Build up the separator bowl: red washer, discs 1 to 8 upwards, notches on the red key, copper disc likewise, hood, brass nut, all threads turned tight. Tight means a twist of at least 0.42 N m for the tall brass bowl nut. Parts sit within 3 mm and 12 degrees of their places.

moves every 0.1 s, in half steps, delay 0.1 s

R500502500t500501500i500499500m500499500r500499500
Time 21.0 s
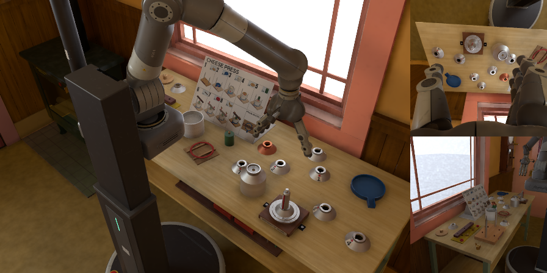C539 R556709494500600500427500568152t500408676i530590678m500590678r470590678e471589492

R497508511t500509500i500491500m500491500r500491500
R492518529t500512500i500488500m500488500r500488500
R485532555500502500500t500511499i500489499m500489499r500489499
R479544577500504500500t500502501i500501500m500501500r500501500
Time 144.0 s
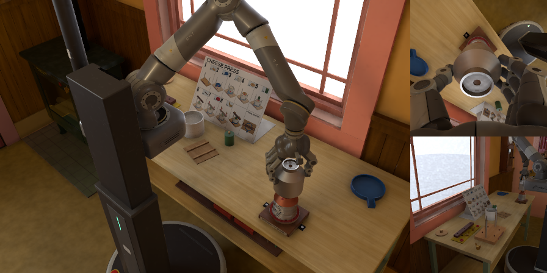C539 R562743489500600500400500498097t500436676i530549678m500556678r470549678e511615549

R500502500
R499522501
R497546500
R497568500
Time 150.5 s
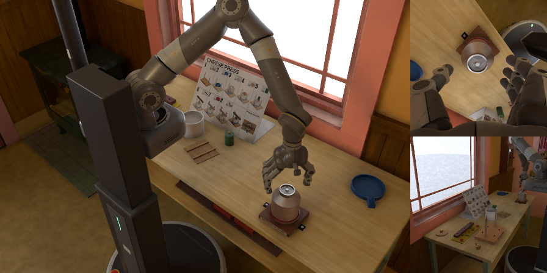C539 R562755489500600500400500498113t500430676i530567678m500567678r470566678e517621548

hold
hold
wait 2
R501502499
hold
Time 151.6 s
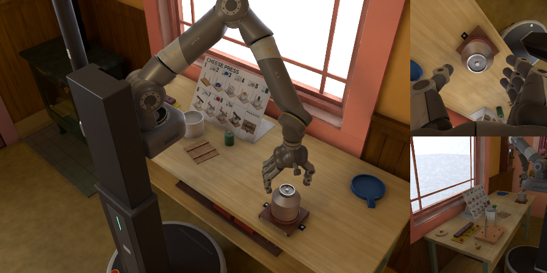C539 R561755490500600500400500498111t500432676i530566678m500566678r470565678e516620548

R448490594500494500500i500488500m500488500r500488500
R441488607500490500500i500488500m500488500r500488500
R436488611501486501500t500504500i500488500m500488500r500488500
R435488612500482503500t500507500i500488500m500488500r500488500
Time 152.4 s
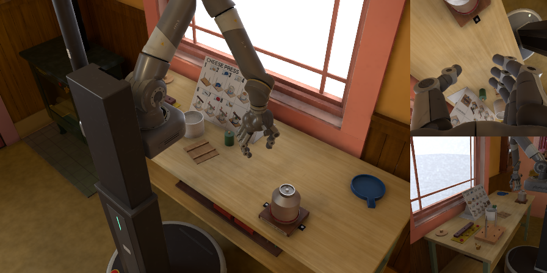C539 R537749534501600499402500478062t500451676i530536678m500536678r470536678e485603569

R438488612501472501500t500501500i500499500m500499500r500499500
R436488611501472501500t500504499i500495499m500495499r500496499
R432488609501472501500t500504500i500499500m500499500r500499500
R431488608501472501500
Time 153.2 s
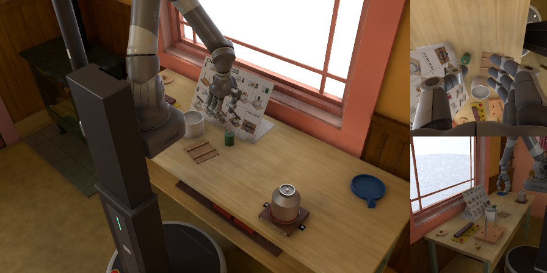C539 R507743583500600500420500440044t500464676i530532678m500532678r470532678e449595574

R416488597500472500500
R416488594500472500500
R412488593501472501500
R409488590501472501500
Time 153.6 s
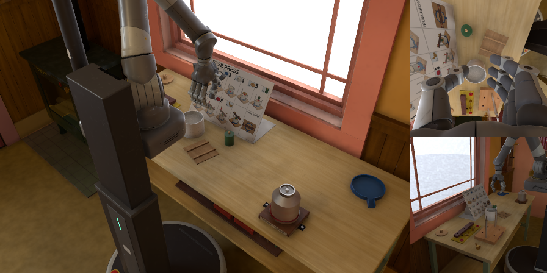C539 R488739604501600499435500424042t500467675i530532678m500532678r470532678e434595574

R405488585501472501500
R402488583501472501500
R402488583501472501500
R401488578501472501500
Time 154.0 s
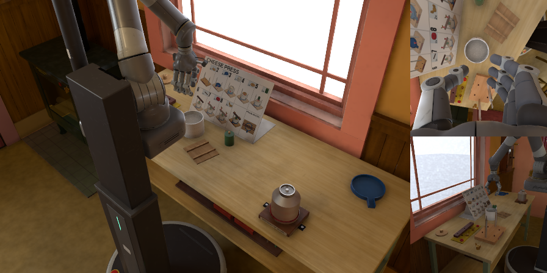C539 R467736624500600499453500412043t500466676i530532678m500532678r470533678e423596573

R397486574501472501500
R392488572501472501500
R393488569501472501500
R390488567500472500500
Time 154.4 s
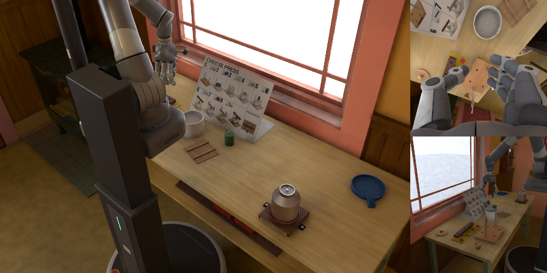C539 R445733641500600500473500404043t500466676i530532678m500532678r470533678e413599574

R389488562500472500500
R387490561501474501500
R387494561501474501500
R387500561501472501500
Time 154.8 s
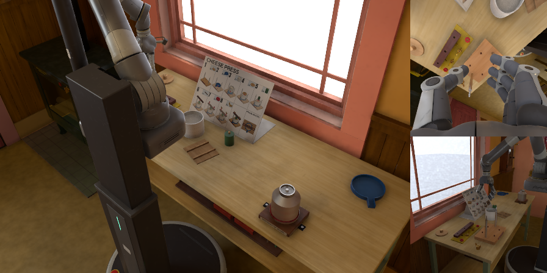C539 R420730655501600499494499400043t500466676i530532678m500532678r470533678e405605576

R386508559501472501500
R386518559501472501500
R389528557501472501500
R393544555501472501500
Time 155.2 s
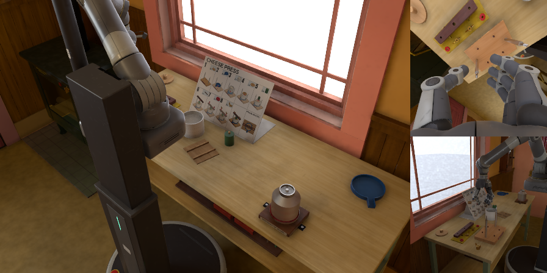C539 R395731668501600499515499401043t500466676i530532678m500532678r470533678e397615582

R399558553501472501500
R409576549501474501500
R419590545503476503500
R433606537503478503500
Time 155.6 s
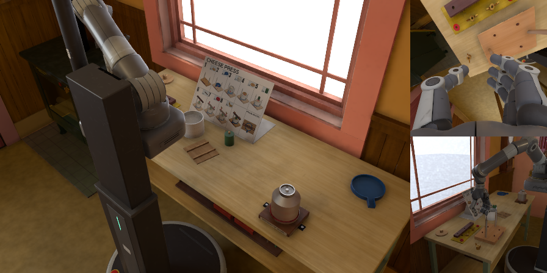C539 R375740678501600499533499406043t500466676i530532678m500532678r470533678e390634592

R448616529501480501500
R465622521501486501500
R477620513503490503500
R488606508503494503500
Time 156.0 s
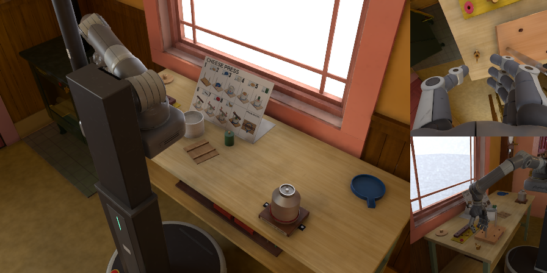C539 R360767686501600498549498413043t500466676i530532678m500532678r470533678e388660601

R494586505
R498564504
R503544503
R504522502
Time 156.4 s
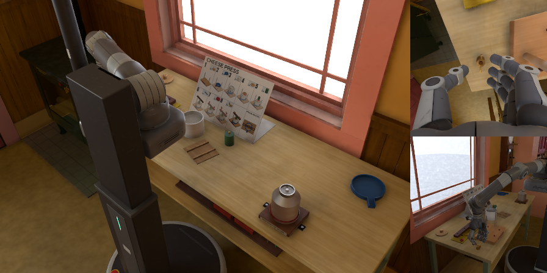C539 R358786687500600499551499414043t500466676i530532678m500532678r470533678e389677603

hold
hold
R500500500500498500500
hold
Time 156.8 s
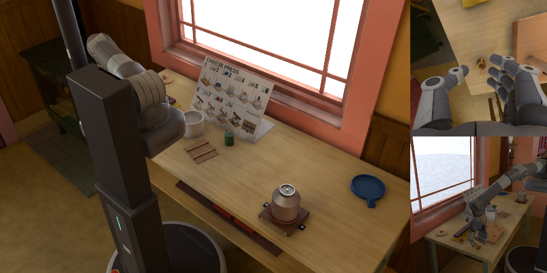C539 R358788687500600500551500414043t500466676i530532678m500532678r470533678e389678604

hold
R503520494t500502500i500497500m500497500r500497500
R505538490t500504499i500498500m500498500r500498500
R503540492t500502500i500497500m500498500r500497500
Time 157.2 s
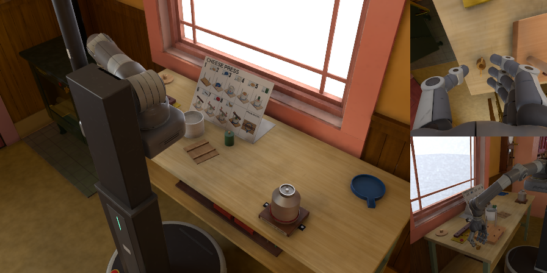C539 R358789687500600499552500415043t500466676i530532678m500532678r470532678e389679603

R500530497t500505499i500498500m500498500
R500518500t500511498i500494499m500494499r500494499
Rt500502500i500499500m500498500r500499500
Rt500497501i500501500m500501500r500501500
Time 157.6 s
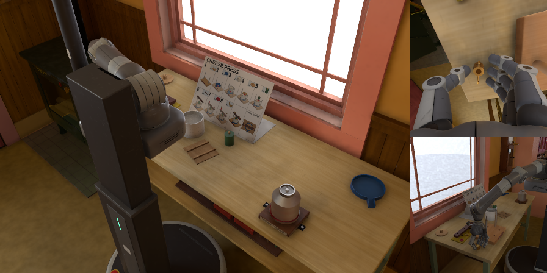C539 R359796686500600499552499415034t500471675i530529678m500529678r470529678e389683603

hold
R500502500500498500500t500502501i500497500m500497500r500497500
Rt500511500i500489500m500489500r500489500
hold
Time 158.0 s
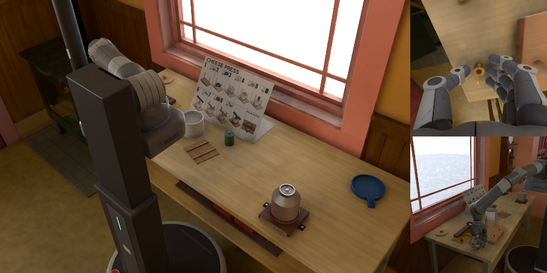C539 R359796686500600499552499415035t500470676i530528678m500529678r470529678e389683603

Rt500501500i500498500m500498500r500498500
Rt500502499i500501500m500500499r500501500
Rt500505498i500500499m500498499r500500499
Rt500510497i500495499m500495499r500495499
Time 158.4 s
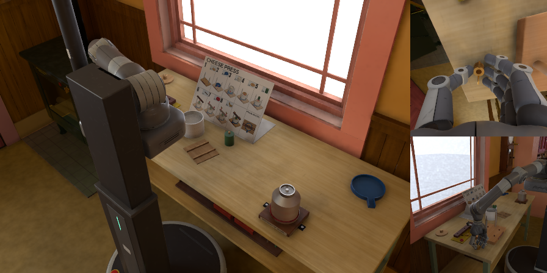C539 R359796686500600499553499415022t500477676i530521678m500522678r470522678e389683603

Rm500495499
Rm500494499
Rm500492498
Ri500499500m500491498r500499500
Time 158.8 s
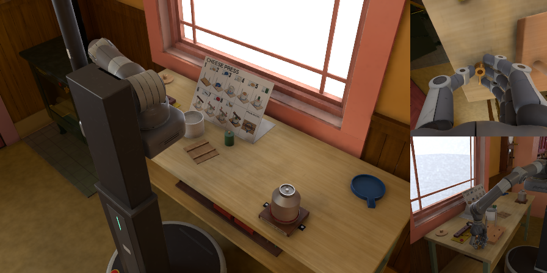C539 R359796686500600499553499415018t500481675i530517677m500523678r470517677e389683603

Ri500499500
R500500500
R500496500m500491497r500499500
R500476500i500499500m500490497
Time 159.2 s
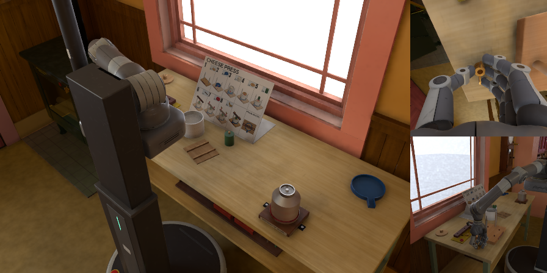C539 R359796686500600499553499415018t500481675i530516677m500523679r470516677e389683603

R500450500
R504416499500502500500
R510392493500504500500e492388486
R517376489500506500500e497376479
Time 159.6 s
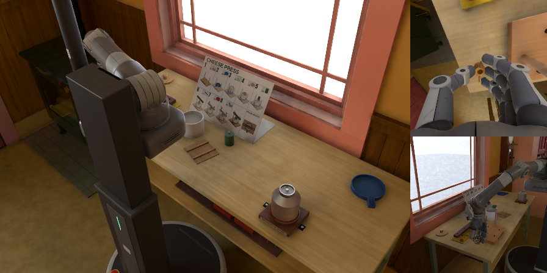C539 R359782686500600500552500414018t500481675i530515677m500522679r470516677e387673602

R529372484499508499500e502380473
R543376479499512499500e510380466
R555384471499514499500
R571396462499518499500
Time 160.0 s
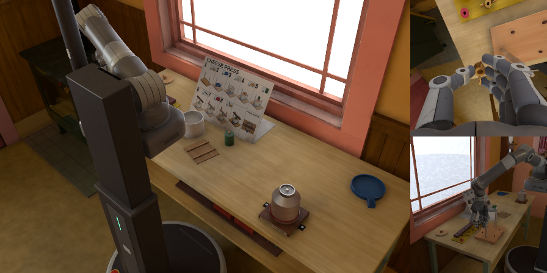C539 R366755682500600501545501411018t500481675i530515677m500522679r470516677e387646596

R585408457499520499500
R597426451497520500500
R607440448497520500500
R614456444499520499500
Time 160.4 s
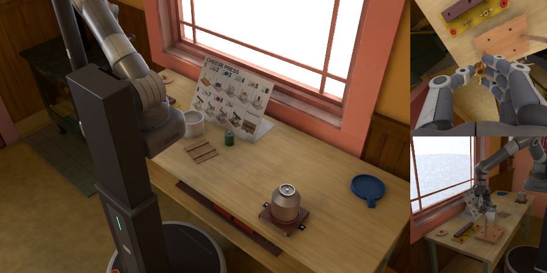C539 R385736672499600501532501405018t500481675i530515677m500522679r470516677e393623586

R616468439499520499500
R617482438497520497500
R620492441497522497500
R621500440497522500500
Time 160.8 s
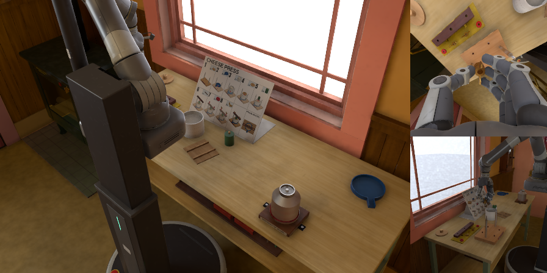C539 R410729659500600501517501401018t500481675i530515677m500522679r470516677e401608577

R620506438497520500500
R618508437499520499500t500505499m500489496
R614510435499520499500
R612510432499520499500
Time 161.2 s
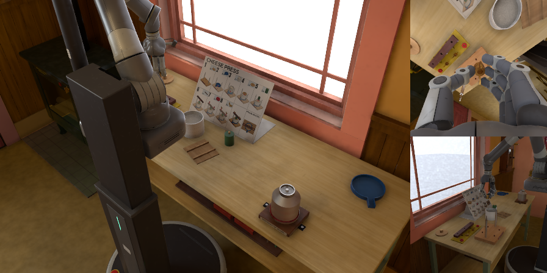C539 R437730645500600500501500400018t500481675i530515677m500522678r470516677e411600573

R612510429499520499500
R609510424500520500500
R606510421500520500500
R605510419499520499500
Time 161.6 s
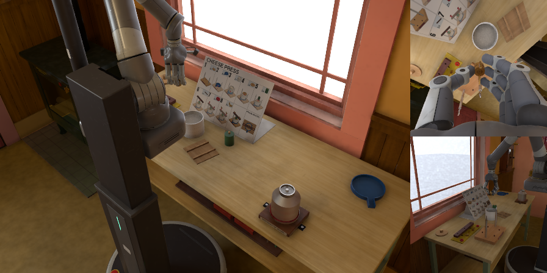C539 R461732629499600500486500401018t500481675i530515677m500522678r470516677e421595571

R602512416499520499500
R600512413499520499500
R596510409499520499500
R593510406499520499500
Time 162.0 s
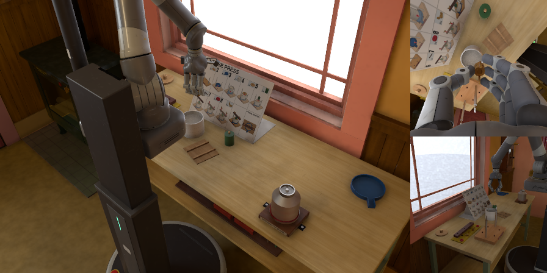C539 R483734610499600500471500404018t500481675i530515677m500522678r470516677e432592569

R591512404499520499500
R589512402499522499500
R585512400499520499500
R580510396499520499500
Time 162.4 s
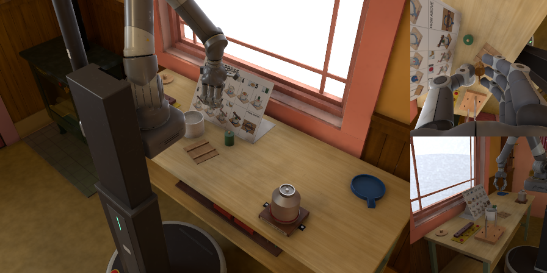C539 R500736592499600500458500409018t500481675i530515677m500522678r470516677e444591568

R579510394499520499500
R575512392499520499500
R572512390500520500500
R569510387500520500500
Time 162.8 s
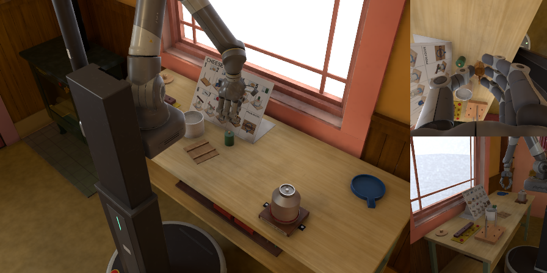C539 R520738565500600500443500418018t500481675i530515677m500522678r470516677e458592567

R567512387499520499500
R567512387499520499500
R567512387499520499500
R565514385499520499500
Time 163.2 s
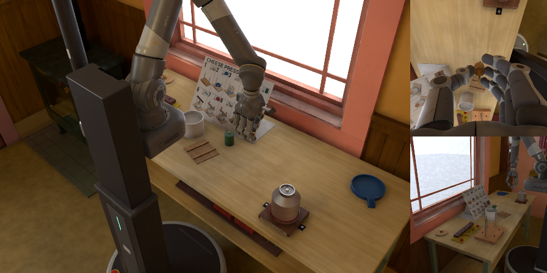C539 R534740540499600501431500428018t500481675i530515677m500522678r470516677e475595564

R565516385499520499500
R564518386499518499500
R564520386497514500500
R564524389496510501500
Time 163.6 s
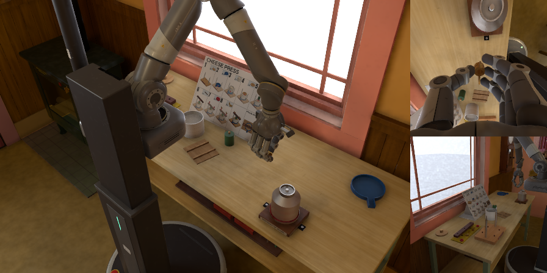C539 R549744514499600500422500438018t500480675i530515677m500522678r470516677e494603557

R561528398496508504500
R550532413496506504500
R538534432494502503500
R524532458494500503500
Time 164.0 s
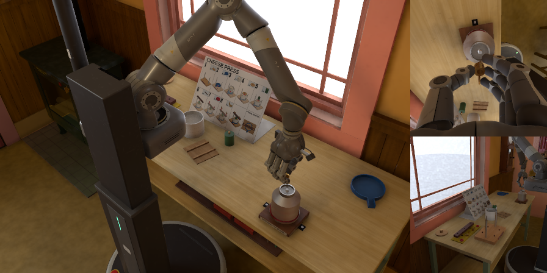C539 R561750493495600498418495442018t500480675i530515677m500522678r470516677e512615549

R512528483496500504500
R504518496
R501506499497500500500
hold
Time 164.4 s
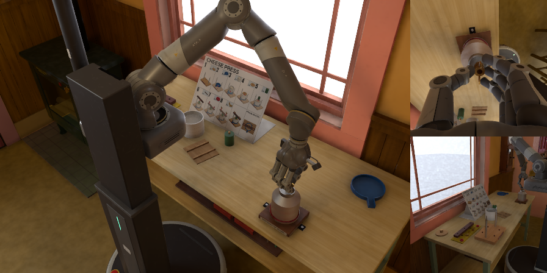C539 R563755489493600495419491442018t500480675i530515677m500522678r470516677e518622547

hold
R499502501
R499506501
R499508501
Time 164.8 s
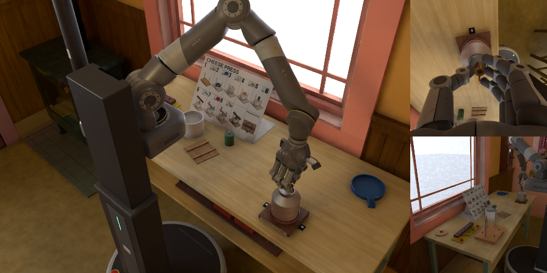C539 R563755489493600495419491442018t500480675i530515677m500522678r470516677e518622548

R500510500
R500510500
R500510500
R500510500
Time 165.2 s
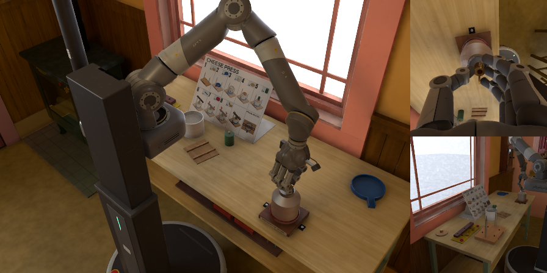C539 R563757489493600495419491442018t500480675i530515677m500522678r470516677e518623548

R500512500
R500512500
hold
R499502501
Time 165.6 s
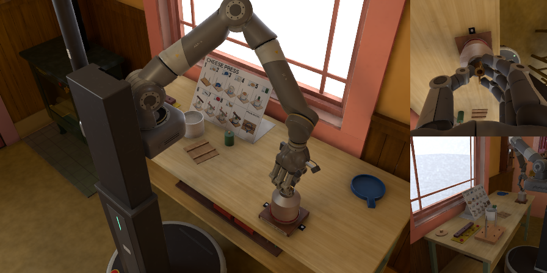C539 R563759489493600495419491443018t500481675i530515677m500522678r470516677e519624547

hold
hold
R500502500500534500500
R499502499500568500500
R499502499500588500500
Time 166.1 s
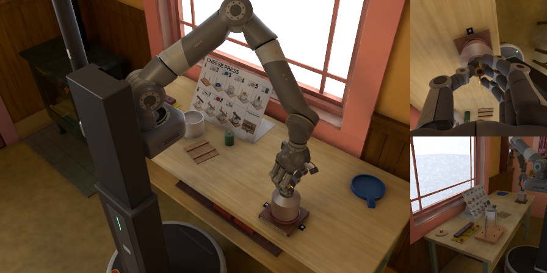C539 R563759489493600496410492458018t500481675i530515677m500522678r470516677e520625548

R500502497500596500500
R499504499500600500500
R497502497500604500500
R497502497500600500500
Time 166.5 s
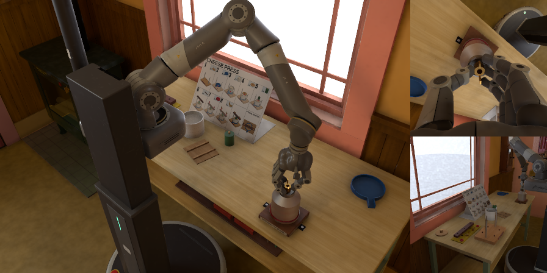C539 R563759489492600502405492529018t500480675i530515677m500521678r470516677e522628548

R496504498501590501500
R497502500501558501500
R499502501500522500500
R499502501
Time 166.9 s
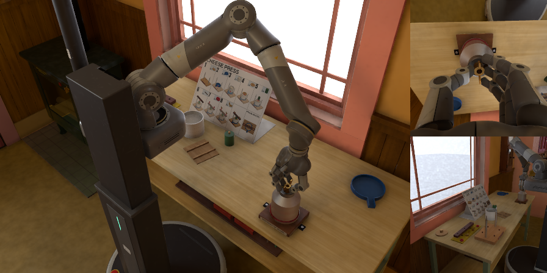C539 R563759488494600506433491574018t500480676i530515677m500521678r470516677e523629547

hold
Rt500506498m500492497
Rt500502499m500497499
Rt500499500i500501500m500501500r500501500
R499500501499498499500t500498500i500502500m500502500r500502500
R499498501496498496500t500497500i500504500m500503500r500504500
R499494501495500494500t500496500i500505500m500504500r500505500
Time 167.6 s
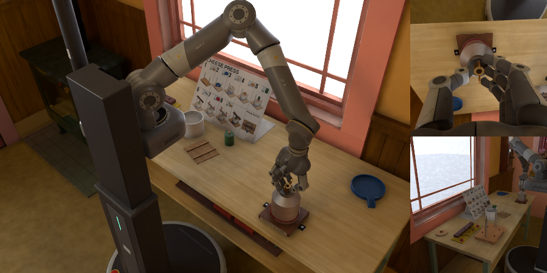C539 R563758488494600506433492574021t500478676i530516677m500522678r470516677e522629548

R499492501496500496500t500488500i500513501m500511500r500512501
R500492500496500496500i500513501m500508500r500512501
R500492500495500494500t500492500r500510501
R500494500
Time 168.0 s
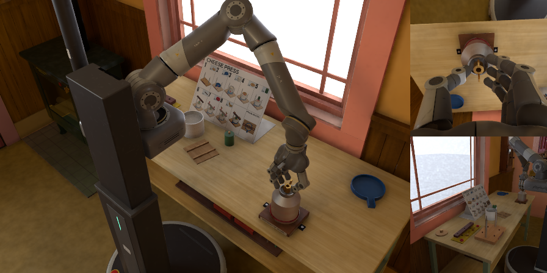C539 R563757489498600502433497574038t500469676i530526677m500531678r470526677e520627550

hold
Ri500501500
hold
R496504501
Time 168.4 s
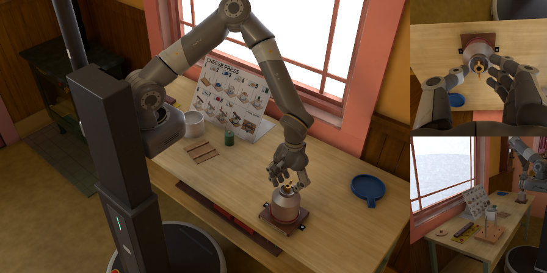C539 R563756488500600501433500574043t500466676i530531678m500532678r470531678e519626551

R476506500500492500500
R455506501500484500500
R447504505500482500500
R454504512500480500500
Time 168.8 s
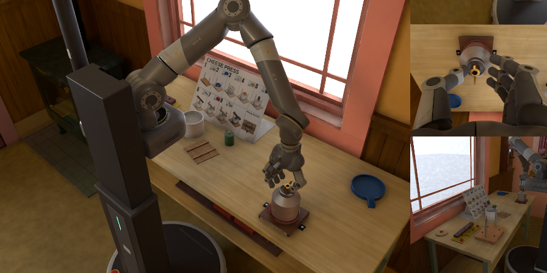C539 R558756489500600501429499570043t500466676i530531678m500532678r470531678e518624551

R465504521500480500500
R476504530500482500500
R490502536499480501500t500503499
R507502540501480501500t500504499
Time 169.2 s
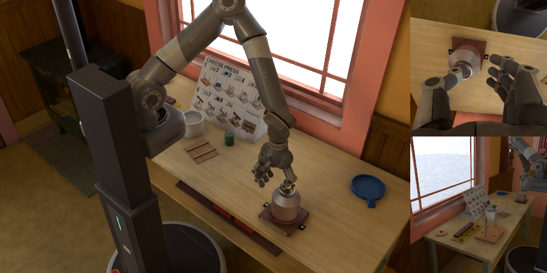C539 R550756492500600500420500560045t500463676i530531678m500532678r470531678e514620553

R527504532501480501500
R536504518500478500500
R540502502500478500500
R540502487500480500500
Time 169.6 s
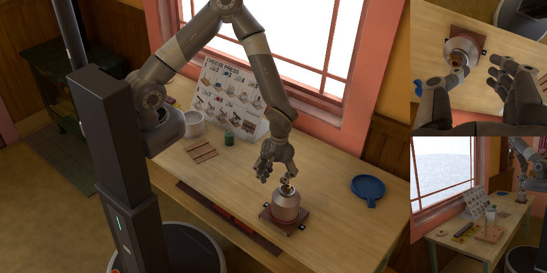C539 R552757498500600500413500549040t500468675i530531678m500532678r470531678e513620556

R534504472500480500500t500497501
R523504460500480500500t500496501
R509504454500482500500t500495501
R493502452500482500500t500495501
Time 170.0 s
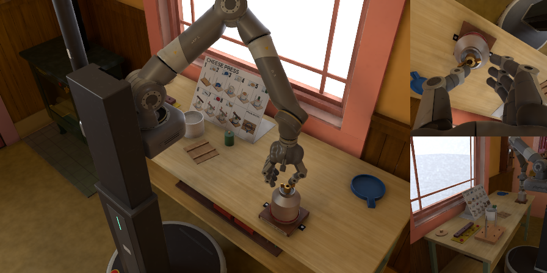C539 R560757494499600500405499532040t500469675i530531678m500532678r470531678e516623553

R476502457500482500500t500496501
R466502466500482500500
R460502483500482500500
R458502498500482500500t500502500
